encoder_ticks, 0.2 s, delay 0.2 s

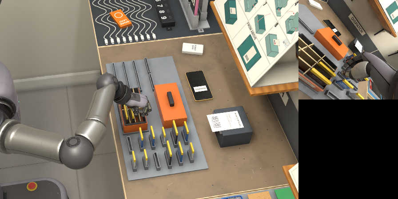R joints 105 40 77 113 60 74 -97, 522 -45 117, 4 1 -100, 100 -5 4, 8, tips 12 32 105, 18 53 106, 3 52 105, -8 32 49. Torso joints 697. Base. Camera 309 -1100 1433, 15 64 -76, 98 -20 3
3242,2504,2923,3335,2729,2890,941,8,12,32,105,18,53,106,3,52,105,-8,32,49,697,0,0,2048

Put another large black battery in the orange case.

3229,2624,2919,3188,2808,2765,659,7,12,32,105,18,53,106,4,52,105,-8,32,49,697,0,0,2048
